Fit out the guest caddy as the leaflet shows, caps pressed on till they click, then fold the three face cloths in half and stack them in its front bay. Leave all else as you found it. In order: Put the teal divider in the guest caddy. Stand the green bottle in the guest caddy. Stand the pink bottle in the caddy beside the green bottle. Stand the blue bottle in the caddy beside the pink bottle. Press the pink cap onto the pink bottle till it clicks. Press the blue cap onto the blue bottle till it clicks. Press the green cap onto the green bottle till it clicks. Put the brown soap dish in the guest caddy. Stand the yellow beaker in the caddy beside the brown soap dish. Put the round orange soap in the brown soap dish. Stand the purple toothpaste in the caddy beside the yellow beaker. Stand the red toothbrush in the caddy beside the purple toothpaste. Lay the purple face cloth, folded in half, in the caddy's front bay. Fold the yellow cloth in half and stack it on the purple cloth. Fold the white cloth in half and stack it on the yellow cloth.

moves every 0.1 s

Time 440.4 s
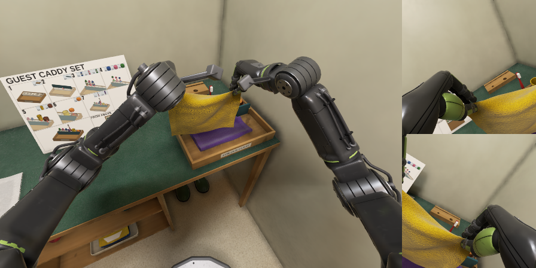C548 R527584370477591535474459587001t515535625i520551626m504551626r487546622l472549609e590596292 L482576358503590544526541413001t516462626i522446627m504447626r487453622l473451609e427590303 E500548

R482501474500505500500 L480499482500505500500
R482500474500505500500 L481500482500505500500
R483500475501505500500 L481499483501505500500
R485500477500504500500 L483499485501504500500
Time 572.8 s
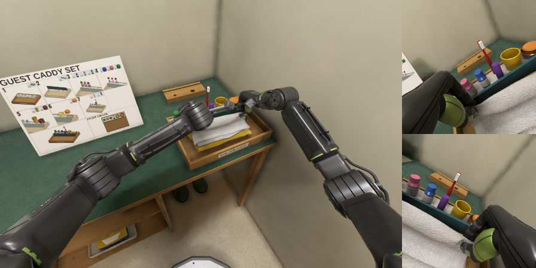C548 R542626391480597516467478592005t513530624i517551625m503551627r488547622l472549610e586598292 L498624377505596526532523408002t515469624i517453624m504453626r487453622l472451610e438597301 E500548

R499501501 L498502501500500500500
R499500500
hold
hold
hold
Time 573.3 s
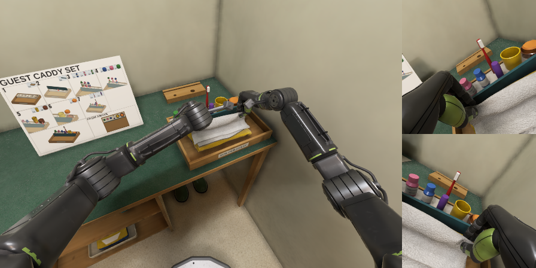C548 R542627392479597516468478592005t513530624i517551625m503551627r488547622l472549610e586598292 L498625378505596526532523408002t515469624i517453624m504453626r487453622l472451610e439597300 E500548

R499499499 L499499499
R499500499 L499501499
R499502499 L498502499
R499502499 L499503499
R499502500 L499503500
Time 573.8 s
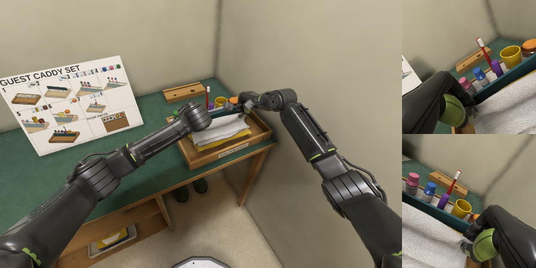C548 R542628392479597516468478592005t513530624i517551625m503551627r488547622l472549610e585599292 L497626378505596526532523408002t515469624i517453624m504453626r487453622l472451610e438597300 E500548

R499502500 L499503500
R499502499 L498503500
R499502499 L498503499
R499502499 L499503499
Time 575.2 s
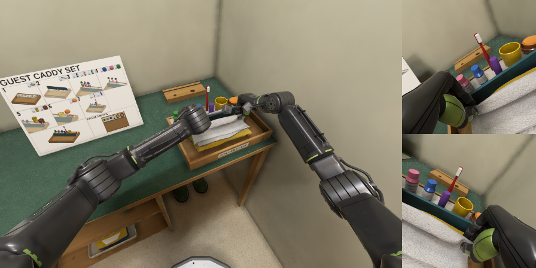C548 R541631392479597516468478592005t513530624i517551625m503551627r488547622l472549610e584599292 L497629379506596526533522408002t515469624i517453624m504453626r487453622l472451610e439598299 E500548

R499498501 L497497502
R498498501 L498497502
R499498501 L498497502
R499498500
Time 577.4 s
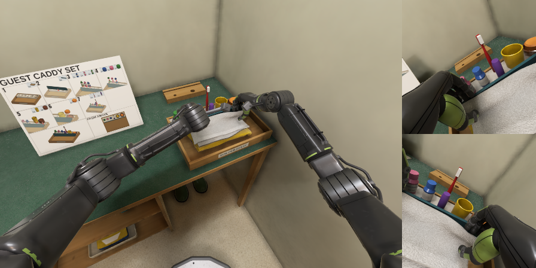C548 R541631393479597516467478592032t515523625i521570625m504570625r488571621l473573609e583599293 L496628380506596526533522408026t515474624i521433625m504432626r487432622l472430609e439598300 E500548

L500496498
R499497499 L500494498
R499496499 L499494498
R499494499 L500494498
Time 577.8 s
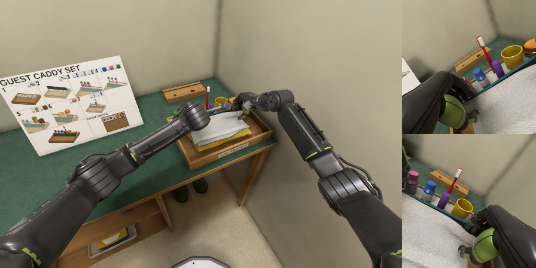C548 R541630393479597516467478592032t515523625i521570625m504570625r488571621l473573609e583598293 L497627380506596526533522408026t515474624i521433625m504432626r487432622l472430609e439597300 E500548

R499493498 L500494498
R500493498 L500493497
R500494498 L500493497e499495503
R499494498 L500492496500500501500
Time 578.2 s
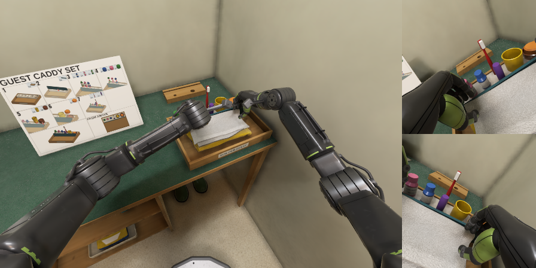C548 R541628393479597516467478592032t515523625i521570625m504570625r488571621l473573609e584598293 L497624379506596526533523408026t515474624i521433625m504432626r487432622l472430609e438596301 E500548

R499493498501501499500 L500489494
R499491497 L501486493
R499488496500500500500 L500484492
R499485495 L501484492
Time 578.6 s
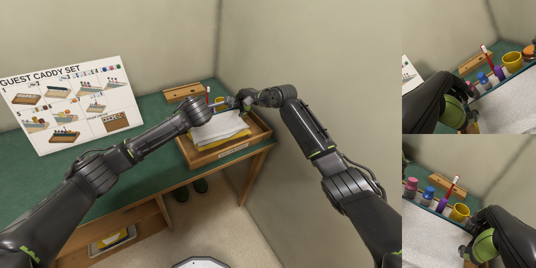C548 R541624392480597517468477592032t515523625i521570625m504570625r488571621l473573609e585598293 L497619376505596526532523408026t515474624i521433625m504432626r487432622l472430609e438595301 E500548

R500483495 L501484492
R501483494 L501486492
R500482494 L500489493
R500484494 L499493496
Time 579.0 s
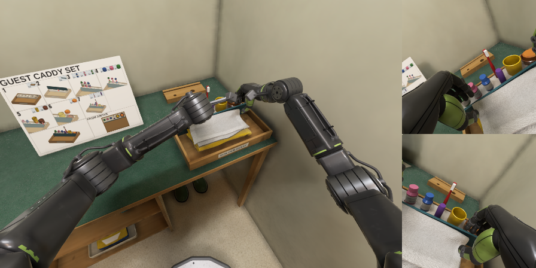C548 R541617390480597517468477592032t515523625i521570625m504570625r488571621l473573609e587596293 L498614374505596526532523408026t515474624i521433625m504432626r487432622l472430609e438594302 E500548

R499487496 L500496498
R499492497
R499496498
hold
hold
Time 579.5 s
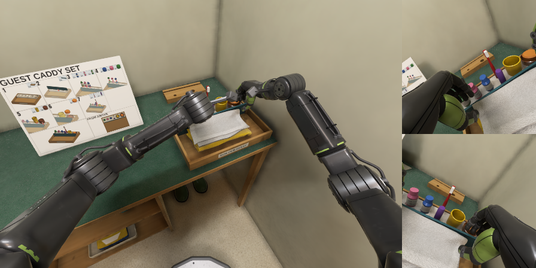C548 R541615390480597516468478592032t515523625i521570625m504570625r488571621l473573609e588595293 L498613374505596526532523408026t515474624i521433625m504432626r487432622l472430609e438594302 E500548

R499501499 L499501498499500499500
R500503499499499499500 L499504498498500499500
R500508499497499497500 L500508498497499500500
R499512499496498496500 L501512498495498500500
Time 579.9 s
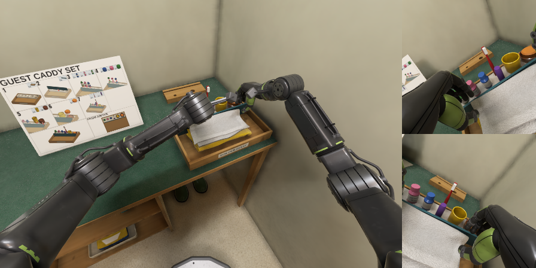C548 R542618390482597513466481592032t515523625i521570625m504570625r488571621l473573609e587595294 L498616373506597522533519408026t515474624i521433625m504432626r487432622l472430609e438594302 E500548

R499516499496498496500 L501516497494497500500
R500518500495498496500 L500519497493497499500
R500519500494498495500 L501519496493497499500e507501500
R499518500495497495500 L501518497493497499500
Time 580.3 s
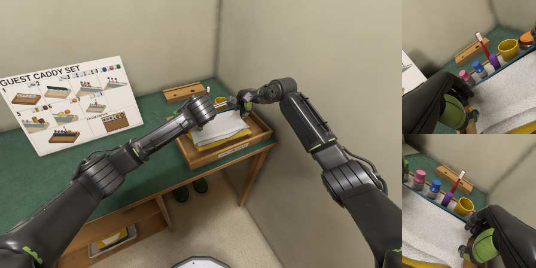C548 R542626390488599505462491592032t515523625i521570625m504570625r488571621l473573609e585594296 L499625372506599512538509408026t515474624i521433625m504432626r487432622l472430609e441596301 E500548

R499516499496497496500 L500516497494497499500
R499513499496498497500 L500514497495498500500
R500510499 L500510498497499500500
R500508499 L500509499
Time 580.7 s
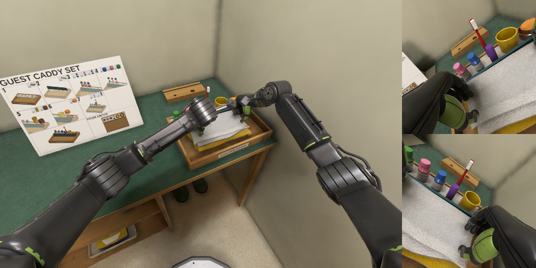C548 R542632389491600500459496591032t515523625i521570625m504570625r488571621l473573609e582593297 L499631371506600506540503408026t515474624i521433625m504432626r487432622l472430609e444596301 E500548

R499508499500500499500 L499508499
R499508499 L499508499
R499508499 L499508499
R499508499 L499508499
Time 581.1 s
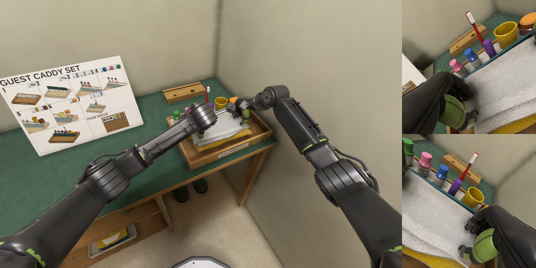C548 R542636389492600500459497591032t515523625i521570625m504570625r488571621l473573609e581595297 L499635371506600506540503408026t515474624i521433625m504432626r487432622l472430609e444598300 E500548

R499506499 L499506499
R500505499 L499504498
L499502498
hold
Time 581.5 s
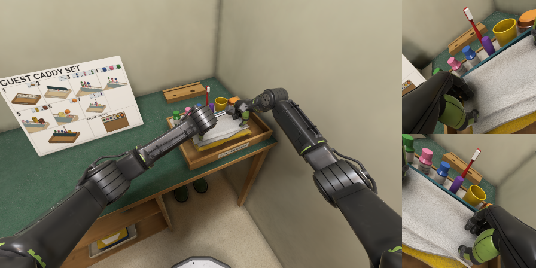C548 R542638390492600500459497591032t515523625i521570625m504570625r488571621l473573609e581595297 L499637371506600506540503408026t515474624i521433625m504432626r487432622l472430609e444599299 E500548

hold
R499499498 Lt499500501
R499501499 L499501499
R499504499 L499503499
R499505499 L499504499500499500500m500501499
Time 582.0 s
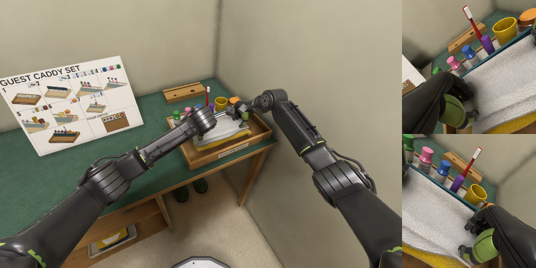C548 R542639390492600500459497591032t515523625i521570625m504570625r488571621l473573609e580596297 L499637371506600506540503408026t515474625i521433625m504432626r487432622l472430609e444599299 E500548

R499506499500501500500 L499503499
R499505499 L500502499
L500502500
Rt499500500m500500501 Li499499500
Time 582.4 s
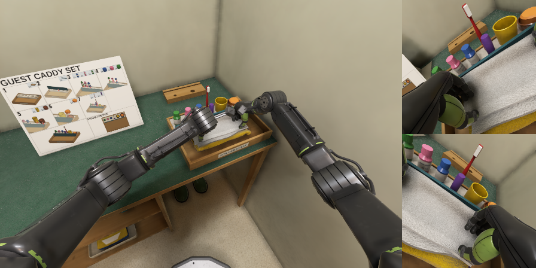C548 R542640390492600500460496592032t515523625i521570625m504570625r488571621l473573609e580596297 L499638371506600506541503409026t515474625i521433625m504433625r487432622l472430609e445599299 E500548

L499501499m499500501
L499500499
Ri501501500 Lt500500499m499499501
hold
L499501499m500499500
R499501498
Ri500501501m500501500
Rt499500499 Lm501500500
Li501500500
hold
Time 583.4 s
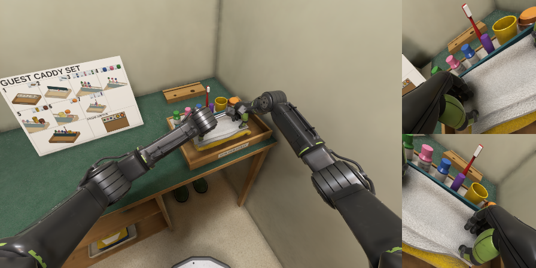C548 R542640390492600500460496592032t515524624i521570626m504571625r488571621l473573609e580596297 L499638371506600506541503409026t515474624i521433625m504433625r487432622l472430609e445599299 E500548

Lt500498500i500501500r500506500l500506500
Lt501494499i500503499m500501499
Rt500499501
Ri499500500m501500500 Lm500502500
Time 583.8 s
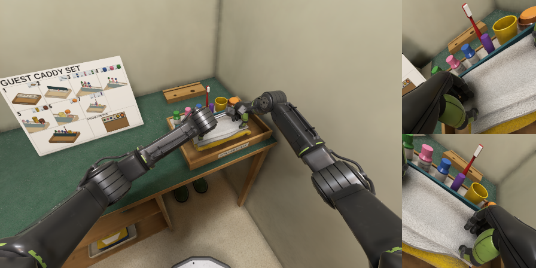C548 R542640390492600500460496592032t515523624i521570626m504571625r488571621l473573609e580596297 L499638371506600506541503409021t516470623i521435625m504433624r487438622l472436609e445599299 E500548

Lt500498500
hold
Ri500501499 Lt499501500r500501500
L500500498l500501500
R500501498m499500500 Lt499502500
R500501497 L501500497i500500501
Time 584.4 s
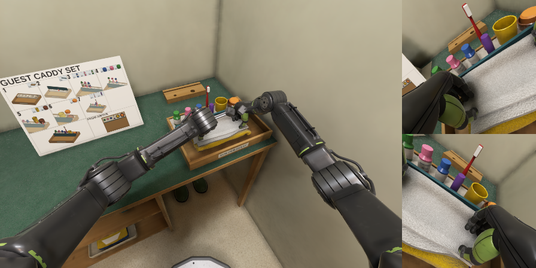C548 R542640390492600500460496592032t515523624i521571625m504570625r488571621l473573609e580596297 L499638371506600506541503409020t516470623i521435624m504434625r487439622l472437609e445600299 E500548

R500501496 L501500495
R501501495 L502501494t499502501
R502502495i501500501 L502501494
R502502495 L502500494r500501500
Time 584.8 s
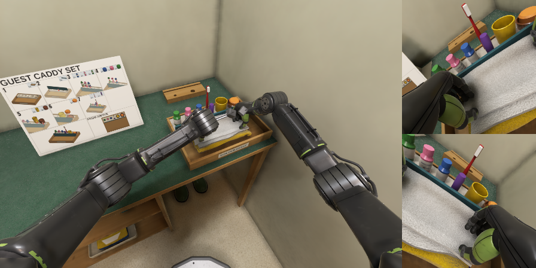C548 R543640389492600500460496592032t515524624i521571625m504571625r488571621l473573609e581597296 L500638370506600506541503409021t516470624i521435625m504434625r487439622l472437609e445600299 E500548

L502500494l500501500
R501502496t500497501i500499500m500500501 L502501495
R501502495 L502501495
R502502495 L502501495
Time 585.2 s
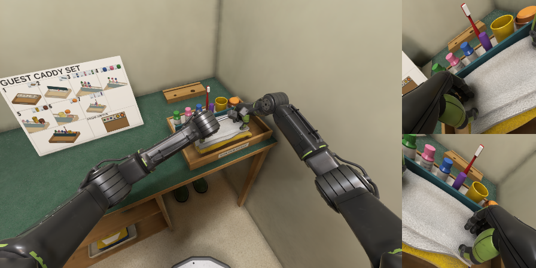C548 R543640387492600501460496592031t515525625i521571626m504571626r488571621l473573609e582597295 L501638368506600506541503409021t515470624i521435625m504434625r487440622l472438609e445601298 E500548

Rm500499500 L501501495
Ri500499500
Rt499496500 L500501498
hold
Rm500499499
Rt499496500
Ri500499499
R500501498
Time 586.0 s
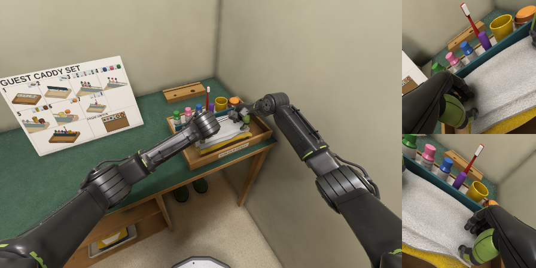C548 R543641387492600500460496592032t515523624i521570625m504570625r488571621l473573609e582598295 L501638368506600506541503409021t515470624i521435625m504434625r487440622l472438609e445601298 E500548

R500499498 L500499498
R500497498t498496501 L500496498
R500495498t500501500r500495500l500495500 L500494498
R500493498t500507499i500498500m500499500 L500493498
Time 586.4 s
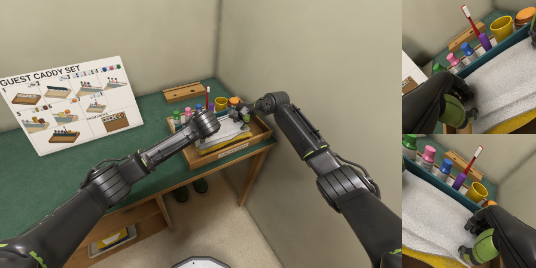C548 R543639387492600500460497592032t515523624i521570625m504570625r488569621l473570609e583597294 L501637367506600506541503409021t515471624i521435625m504434625r487440622l472438609e445601298 E500548

R500492498t501508499i500497500r500495500 L500492499r500501500
R500491499500499501500l500498500 L500491499
R500490499t500502500m500498500r500498500l500498500 L499491499
R500490498r500498500l500497500 L499490498501501501500t500502500i500498500m500498500r500492500l500492500
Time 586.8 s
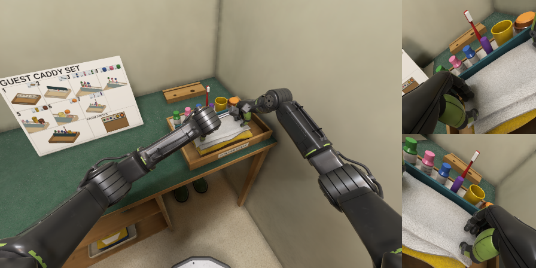C548 R544636387491600500459496591023t515529624i521567625m504568625r488565621l473567609e583597295 L501634367506600506541503409022t515472624i521435625m504435625r487441622l472438609e445600299 E500548

R499488497501501501500t499494501i500503501m500502501r500506500l500506500 L498488497502501501500r500492500
R499488497502501501500 L498488497502501500500r500493500
R499492498m500502500l500506500 L498493498
R499497499 L499497499501500500500
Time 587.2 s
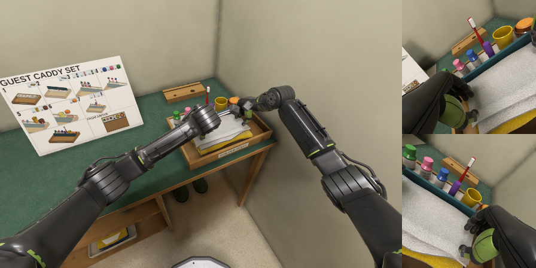C548 R544633386490600502460494592031t515524624i521570626m504570625r488571621l473573609e585596294 L501630366505600508540505408025t515473624i521433625m504433625r487432622l472430609e444599299 E500548

hold
hold
R500494497501500501500t501498500i500502500m500501500r500501500l500501500 L498495498501501500500t500503500i500497500m500497500r500497500l500498500
R500489495501501502500t501486500i500513500m500513500r500512500l500513500 L496489496502502499500t500515500i500485500m500485500r501489500l500486500
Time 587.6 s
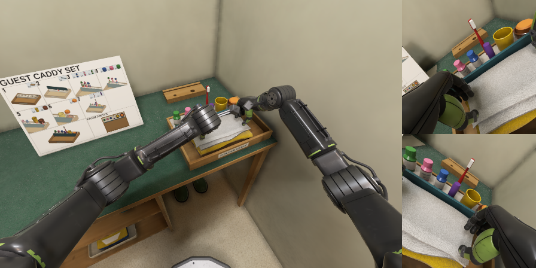C548 R544631386489599502460493592033t515523624i521571626m504571625r488572621l473573609e585596294 L501629366505599509539507408028t515475624i521431625m504431625r487431622l472429609e443599299 E500548

R501483492502502503500t500475500i500525500m500524500r500522500l500520499 L492481494504503499500t500526500i500474500m500478501r500474500l499477499
R501477489503502503500t500469499i500533498m500533500r500526501l499525495 L489476492506504499500t500534499i500469500m500471501r500471501l500471494
R502476486503502504500t500477498m500522500r500520500l500517494 L483476489506505499500t500526499i500477499m500477501r500477500
R501478483503503505500t500486498m500514499r500511500l500511495 L477479487505506499500m500483499r500487499l501489495
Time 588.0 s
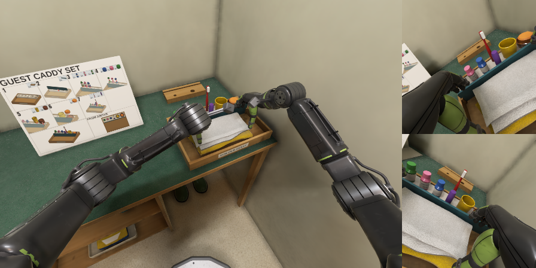C548 R544623382484598507464488592096t515492624i521605624m504603626r488600622l472600605e590597290 L495620363508598517533514407096t515510624i521397625m504400626r487400623l472399604e436600298 E500548

R500482477502506503500r500508499l500506497 L469485485503507499500i500495499m500491499r500491499l500495497
R499486471501508501500r500506500 L463491483501508499500e456499486
R499489468501509500500 L460494483500508500500t500501500l500498499e453497483
R498491466501509501500 L460495482500508500500e455497480
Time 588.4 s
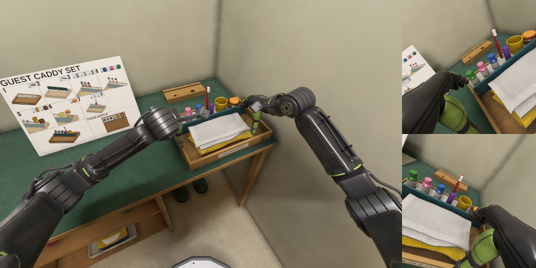C548 R544617370483598512476484596096t515488623i521606624m504607625r487607622l472604602e596601283 L480617356510598518522515404096t515512623i521394624m504394625r487393622l472397603e418600292 E500548

R498493466500509501500 L461495482501508500500e455496476
R499494466500509500500 L461495482501508500500e455492474
R499493466500509500500 L461495483501508500500
R499494466500509500500 L461496483500508500500
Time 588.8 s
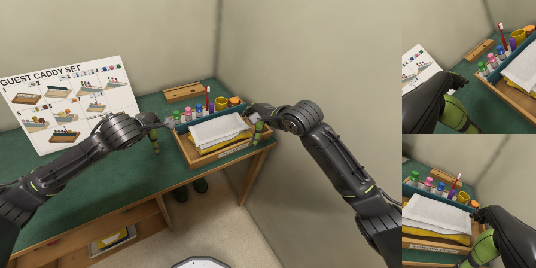C548 R544614356484598515489483598096t515488623i521606624m504607625r487607622l472604602e600605275 L463615349512598518510517402096t515512623i521394624m504394625r487393622l472396602e398596281 E500548

R499494468500508500500 L465495484500507500500
R499494471500507500500 L470495486501506500500
R500496478500506500500 L479496490501505500500
R500497486500504500500 L487498494
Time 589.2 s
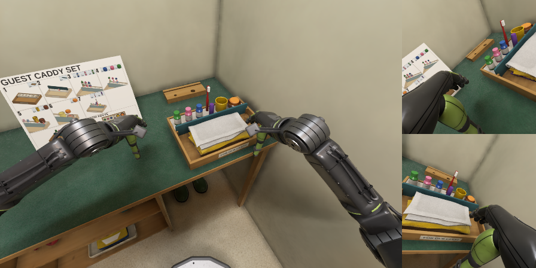C548 R544612346486597518499482598096t515488623i521606624m504607625r487607622l472604602e602607271 L453613345514597518503518402096t515512623i521394624m504394625r487393622l472396602e385590269 E500548

R500499493
L499499499
L500499499500500501500
hold
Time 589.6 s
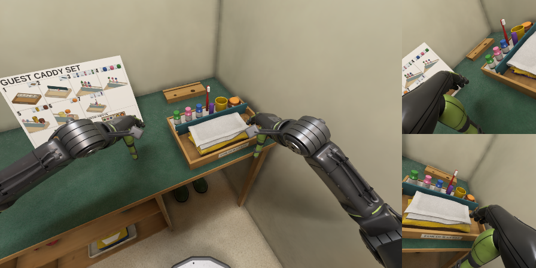C548 R544612344486597518500482598096t515488623i521606624m504607625r487607622l472604602e602608270 L451613344513598518502518402096t515512623i521394624m504394625r487393622l472396602e384589268 E500548

hold
hold
hold
hold
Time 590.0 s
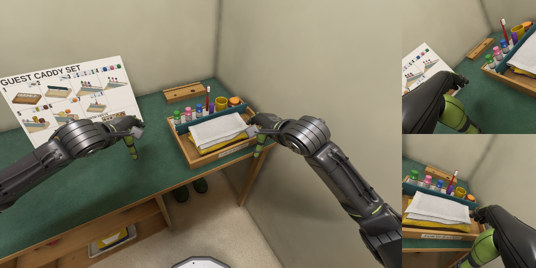C548 R544612344486597517500482598096t515488623i521606624m504607625r487607622l472604602e602608270 L451613344513598518502518402096t515512623i521394624m504394625r487393622l472396602e384589268 E500548

hold
hold
hold
hold
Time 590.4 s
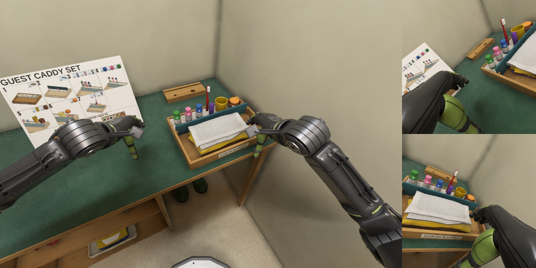C548 R544612344486597517500482598096t515488623i521606624m504607625r487607622l472604602e602608270 L451613344513598518502518402096t515512623i521394624m504394625r487393622l472396602e384589268 E500548

done
